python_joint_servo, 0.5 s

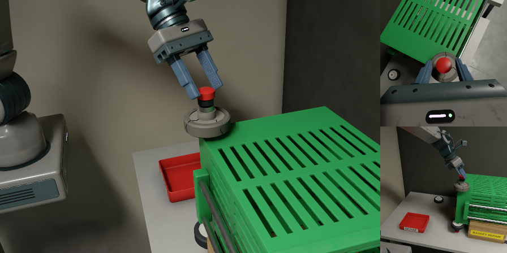R joints 29 8 0 109 -31 37 -127, 487 -315 432, 27 -51 -82, -88 -48 1, 50. Torso joints 516. Base. Camera 307 -927 691, 20 86 -47, 96 -27 -7
arm.servo_j([0.498, 0.135, -0.006, 1.902, -0.549, 0.645, -2.211])
arm.gripper.move(0.050)
torso.move(0.516)
base.move(0.000, 0.000, 0.000)

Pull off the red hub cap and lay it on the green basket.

arm.servo_j([0.500, 0.132, -0.005, 1.896, -0.543, 0.652, -2.219])
arm.gripper.move(0.000)
